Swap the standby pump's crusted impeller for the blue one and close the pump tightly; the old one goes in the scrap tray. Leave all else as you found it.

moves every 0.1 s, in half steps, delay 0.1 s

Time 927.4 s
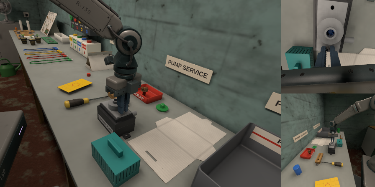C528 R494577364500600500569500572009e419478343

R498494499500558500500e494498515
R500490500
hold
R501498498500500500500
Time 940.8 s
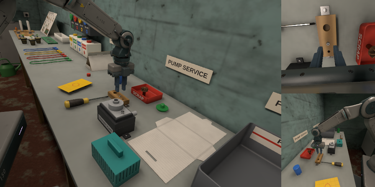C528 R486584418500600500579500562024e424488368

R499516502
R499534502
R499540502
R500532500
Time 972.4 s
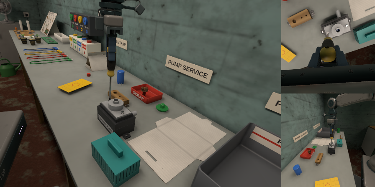C528 R480537382500600500515500401031e401472344

R502504501500620500500
R500504500500620500500
R500504500500618500500
R500504500500618500500
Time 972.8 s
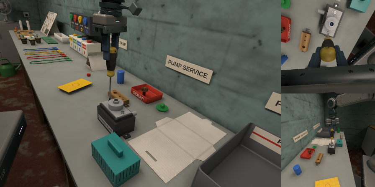C528 R480537382500600500435500424031e400472345

R502504501500620500500
R502504501500620500500
R502504501500618500500
R500504500498618499500
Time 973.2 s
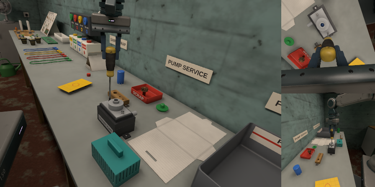C528 R480537382500600500400500499031e400472346

R500504500498620499500
R501504498500612500500
R501504498500572500500
hold
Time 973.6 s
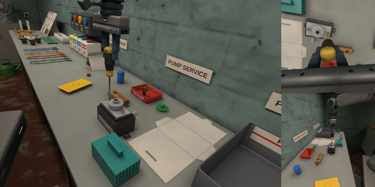C528 R480537382500600501430499571031e400472346

hold
hold
R503498499500502500500
R503494499500494500500
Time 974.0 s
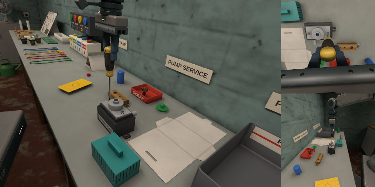C528 R480537382500600500433500574031e400472346

R500494500500454500500
R498498499498410499500
R500500500500388500500
R500500500500384500500
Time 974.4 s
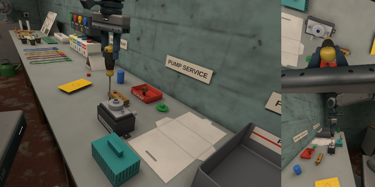C528 R480536382500600500404500529031e400472346

R500498500502384501500
R500498500500384500500
R500500500500384500500
R500500500500384500500
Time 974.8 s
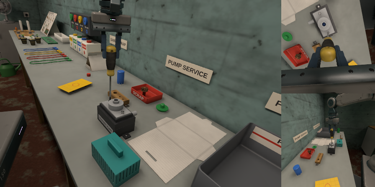C528 R480536382500600500415500447031e400472345

R500500500500384500500
R500500500500382500500
R498500499500382500500
R500498500500384500500
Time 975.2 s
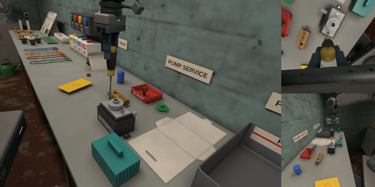C528 R480536382500600500485500401031e401472344

R500498500500384500500
R500500500500384500500
R500500500500384500500
R501498498500384500500
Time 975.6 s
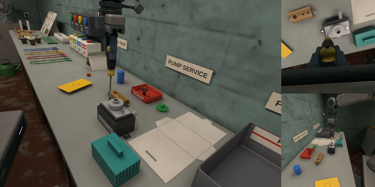C528 R480536382500600500564500423031e401472343

R500500500500382500500
R500500500500382500500
R500500500500384500500
R500498500500384500500
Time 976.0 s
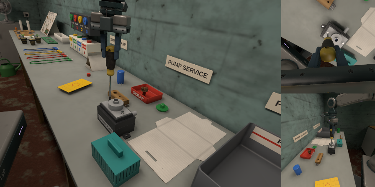C528 R480536382500600500600500499031e401472342

R500500500500384500500
R500500500500390500500
R500504500500430500500
R498508499500482500500
